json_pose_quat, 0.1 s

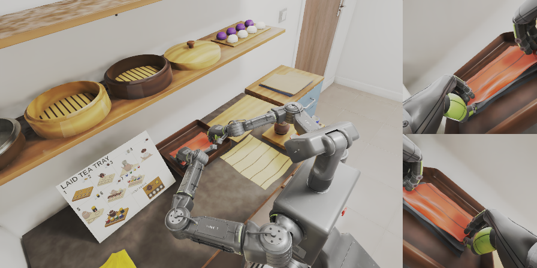R 615 -149 41, 29 1 -96, 96 -2 29, 6, tips 15 36 124, 22 56 125, 4 57 125, -13 57 122, -28 60 110. L 629 44 38, 29 -5 -96, -94 16 -29, 12, tips 15 -34 124, 21 -61 125, 4 -61 125, -12 -61 122, -28 -61 109. Base. Camera -55 533 939, 56 -50 -66, -73 -67 -11
{"right": {"position": [0.615, -0.149, 0.041], "rotation": [0.101, 0.704, 0.694, 0.109], "gripper": 0.006, "thumb": [0.015, 0.036, 0.124], "index": [0.022, 0.056, 0.125], "middle": [0.004, 0.057, 0.125], "ring": [-0.013, 0.057, 0.122], "little": [-0.028, 0.060, 0.110]}, "left": {"position": [0.629, 0.044, 0.038], "rotation": [0.095, -0.637, 0.757, -0.113], "gripper": 0.012, "thumb": [0.015, -0.034, 0.124], "index": [0.021, -0.061, 0.125], "middle": [0.004, -0.061, 0.125], "ring": [-0.012, -0.061, 0.122], "little": [-0.028, -0.061, 0.109]}, "base": [0.000, 0.000, 0.000]}

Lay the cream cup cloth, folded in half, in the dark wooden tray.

{"right": {"position": [0.613, -0.149, 0.043], "rotation": [0.088, 0.706, 0.696, 0.100], "gripper": 0.017, "thumb": [0.015, 0.029, 0.124], "index": [0.021, 0.064, 0.126], "middle": [0.004, 0.065, 0.125], "ring": [-0.013, 0.065, 0.122], "little": [-0.027, 0.066, 0.109]}, "left": {"position": [0.627, 0.044, 0.039], "rotation": [0.084, -0.639, 0.758, -0.102], "gripper": 0.022, "thumb": [0.015, -0.028, 0.124], "index": [0.021, -0.066, 0.126], "middle": [0.004, -0.066, 0.126], "ring": [-0.012, -0.067, 0.122], "little": [-0.028, -0.068, 0.109]}}
